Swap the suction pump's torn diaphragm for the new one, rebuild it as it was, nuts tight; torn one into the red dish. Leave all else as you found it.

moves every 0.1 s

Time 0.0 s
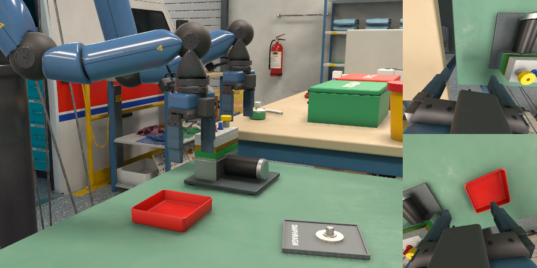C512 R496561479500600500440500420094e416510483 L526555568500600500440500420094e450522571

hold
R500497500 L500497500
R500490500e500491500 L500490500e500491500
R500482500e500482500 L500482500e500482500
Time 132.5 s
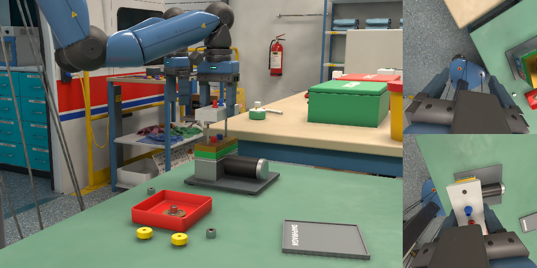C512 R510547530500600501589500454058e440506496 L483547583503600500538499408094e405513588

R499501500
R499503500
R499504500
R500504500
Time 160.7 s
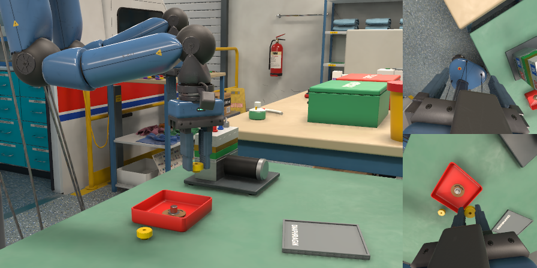C512 R499561466501600500590499545025e420512479 L483547583503600500538499408094e405513588

R511480545500486500500
R510481546501486500500
R510482546501486500500
R511483546500485500500
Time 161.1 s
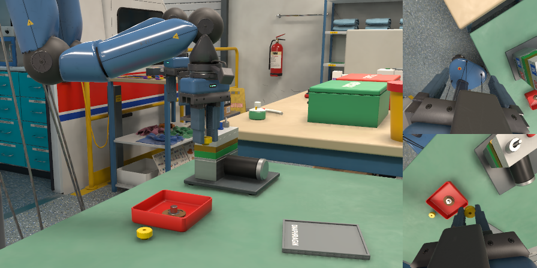C512 R503553486501600500578499563025e425511482 L483547583503600500538499408094e405513588

R511484546500485501500
R511484547501486500500
R511485547501486500500
R511486547500485500500
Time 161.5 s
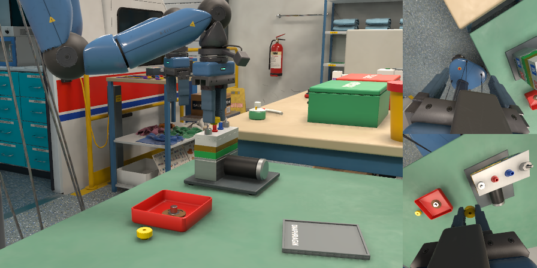C512 R508546507501600500562500579025e433509488 L483547583503600500538499408094e405513588

R511488547500485500500
R511490548501485500500
R511493549501485500500
R511496547501486500500
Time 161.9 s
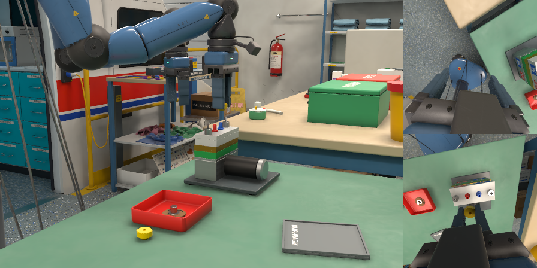C512 R513541528500600500542500591025e442504497 L483547583503600500538499408094e405513588

R509504539500488500500
R507512529500491500500
R504512516501495499500
R501508504
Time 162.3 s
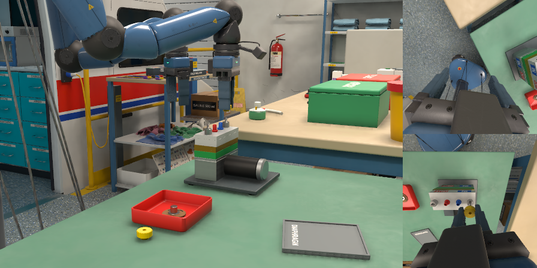C512 R516545542500600500528500596025e447500503 L483547584503600500538499408094e405513588

R499504499
R500501499500500500500
hold
hold
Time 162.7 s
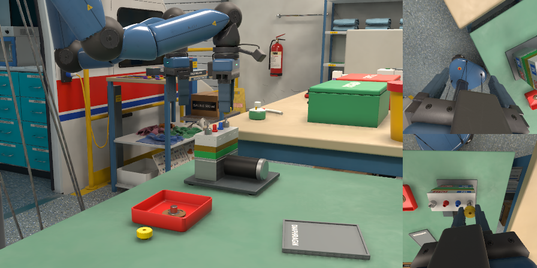C512 R516546541501600500528500596025e447501503 L483547583503600500538499408094e405513588

hold
hold
R499500499
R499503500
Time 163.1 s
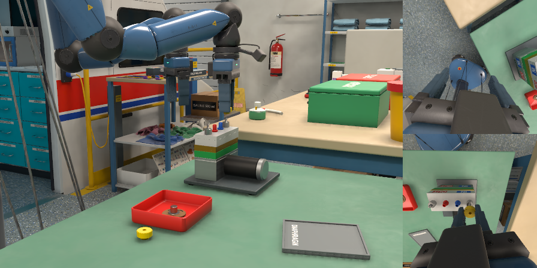C512 R516546542501600500528500596025e447501503 L483547583503600500538499408094e405513588

R500505500
R500505500
R500504500
R500505500
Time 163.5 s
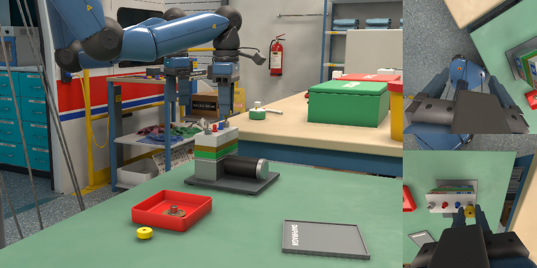C512 R516548541501600500528500596025e447501503 L483547583503600500538499408094e405513588

R500505500
R500505500
R500503500
R500501500
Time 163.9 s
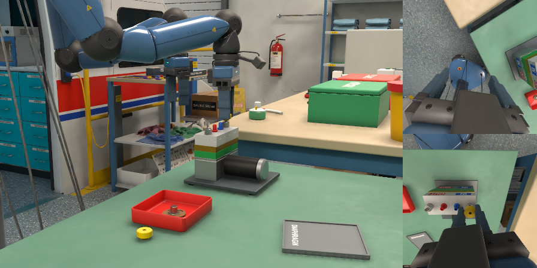C512 R516551542501600500528500596025e446501503 L483547583503600500538499408094e405513588

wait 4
R501500500
hold
hold
R501500500500522501500
R501500500500545501500
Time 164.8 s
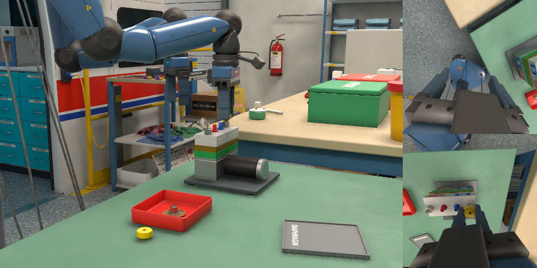C512 R516551542500600500541500591025e447501503 L482547583503600500538499408094e405513588

R501500500500552500500
R501500500500553500500
R501500500500554500500
R501500500500554500500
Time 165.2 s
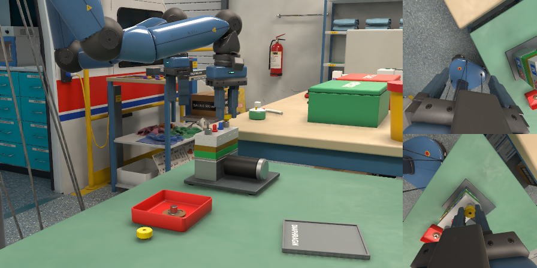C512 R516551542500600500594499534025e446501503 L482547583503600500538499408094e405513588

R501500500500553500500
R501500500500553500500
R501500500500553500500
R501500500501553500500
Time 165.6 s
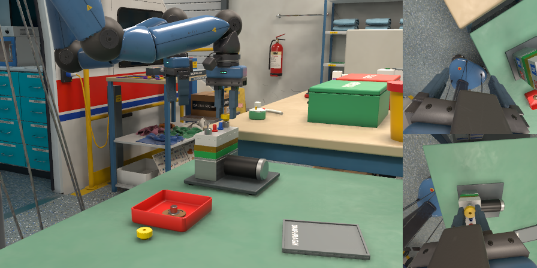C512 R516551542500600500590500456025e447501503 L482547583503600500538499408094e405513588

R501500500501554500500
R501500500500553500500
R501500500500553500500
R501500500501553500500
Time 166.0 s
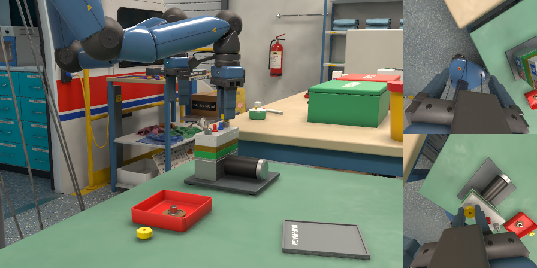C512 R516551542500600500530500405025e447501503 L482547583503600500538499408094e405513588

R501500500501553500500
R501500500500553500500
R501500500500554500500
R501500500501553500500
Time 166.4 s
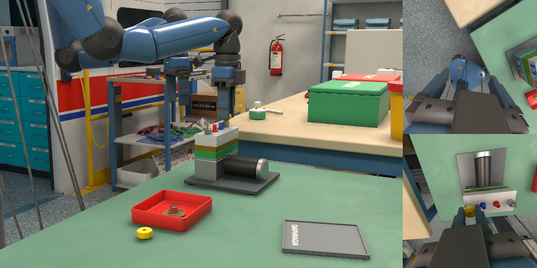C512 R516551542500600500452500412025e447501503 L482547583503600500538499408094e405513588

R501500500500553500500
R501500500500553500500
R501500500500553500500
R501500500500553500500
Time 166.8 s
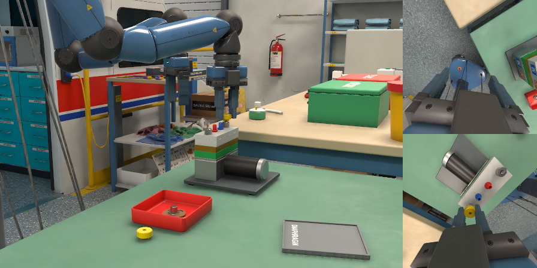C512 R516551542500600500403500474025e447501503 L482547583503600500538499408094e405513588

R501500500500553500500
R501500500500553500500
R501500500500553500500
R501500500500550500511
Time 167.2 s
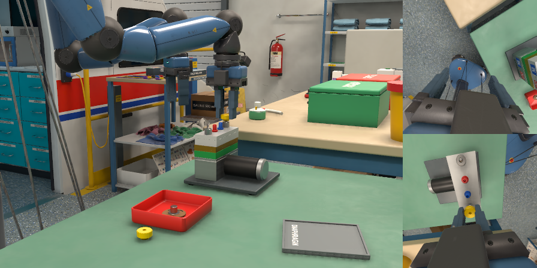C512 R516551542500600500415500552025e447501503 L482547583503600500538499408094e405513588

R501500500500532500500
R501500500500513499500
R501500500500504499500
R501500500500501500500
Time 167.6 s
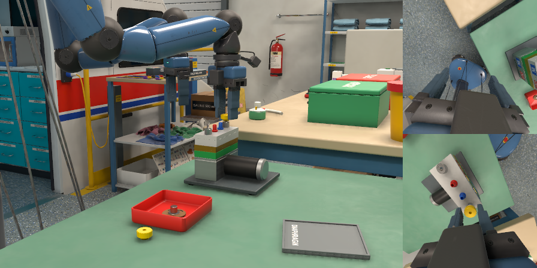C512 R516551542501600500434500575036e447501503 L483547583503600500538499408094e405513588

hold
hold
hold
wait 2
R500500500500477500500
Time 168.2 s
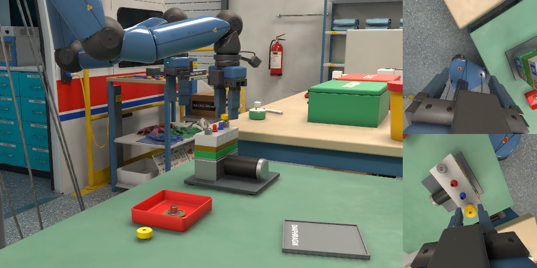C512 R517551542500600500434500575036e447501503 L483547583503600500538499408094e405513588

R500500500500454500500
R499500500500446500500
R499499500500445500500
R500499500500446500500
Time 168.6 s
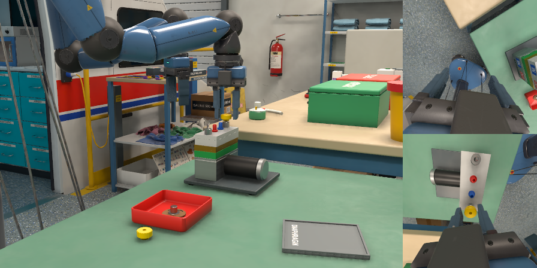C512 R516551542500600500400500509036e447501503 L483547583503600500538499408094e405513588

R500500500500446500500
R500500500500446500500
R500500500500446500500
R500500500500446500500
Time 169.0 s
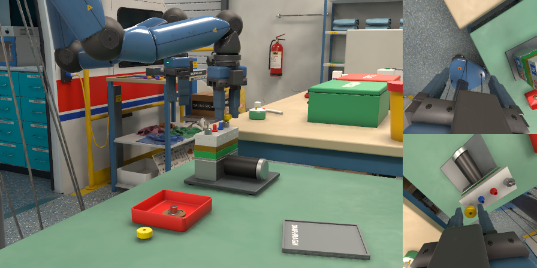C512 R516551542500600500426500433036e447501503 L483547583503600500538499408094e405513588

R500500500500445500500
R500499500500446500500
R500499500500446500500
R500500500500446500500
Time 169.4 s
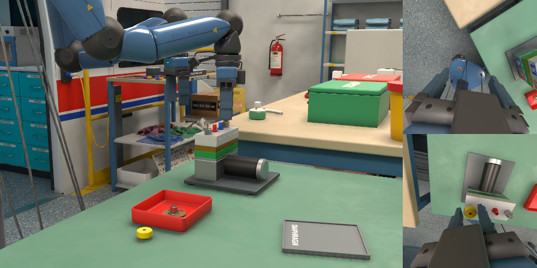C512 R517551542500600500500500400036e447501503 L483547583503600500538499408094e405513588

R500500499500446500500
R500499499500446499500
R499499500500445499500
R499500500500445500500
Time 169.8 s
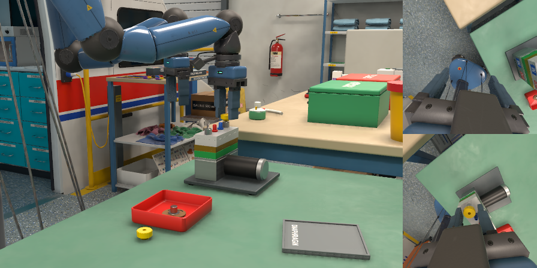C512 R517551541501600500574500433036e447501503 L483547583503600500538499408094e405513588

R500500500499446500500
R500500500500446500500
R500500501500446500500
R500500500500446500500
